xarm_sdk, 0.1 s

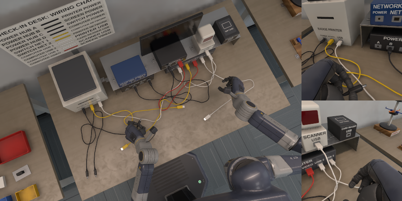R 420 -410 890, 39 25 -88, 54 -84 0, 13, tips 15 27 124, 15 67 125, 7 43 74, -10 40 66, -21 39 59. L 422 44 813, 29 -37 -89, -78 -63 1, 1, tips 19 -35 107, 19 -58 108, 6 -45 63, -10 -43 56, -22 -42 51. Base. Camera 302 36 1996, 17 -8 -98, -42 -91 0
right.set_servo_cartesian([420.3, -410.2, 889.9, 179.9, -28.0, 33.0])
right.set_gripper_position(119)
right.move_thumb(14.7, 26.9, 124.2)
right.move_index(15.3, 67.2, 125.4)
right.move_middle(6.7, 43.4, 73.8)
right.move_ring(-9.7, 40.4, 65.7)
right.move_little(-21.4, 39.0, 59.5)
left.set_servo_cartesian([422.2, 44.4, 813.1, 179.4, -27.7, -50.8])
left.set_gripper_position(7)
left.move_thumb(18.7, -35.4, 106.7)
left.move_index(18.6, -57.5, 108.4)
left.move_middle(6.2, -44.8, 62.9)
left.move_ring(-9.9, -42.8, 56.0)
left.move_little(-21.7, -41.5, 51.4)
base.move(0.0, 0.0, 0.0)

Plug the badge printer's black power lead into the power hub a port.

right.set_servo_cartesian([420.5, -410.3, 889.7, 179.9, -28.0, 33.0])
right.set_gripper_position(117)
right.move_thumb(14.2, 26.8, 124.3)
right.move_index(14.6, 66.9, 124.9)
right.move_middle(6.6, 43.5, 73.5)
right.move_little(-21.3, 39.0, 60.0)
left.set_servo_cartesian([453.9, 33.9, 808.5, 179.6, -28.1, -32.9])
left.set_gripper_position(0)
left.move_thumb(21.3, -60.9, 87.1)
left.move_index(24.4, -32.1, 87.8)
left.move_middle(6.2, -44.8, 62.8)
left.move_ring(-10.0, -43.1, 55.8)
left.move_little(-21.1, -40.7, 52.1)
base.move(0.2, 0.0, 0.0)
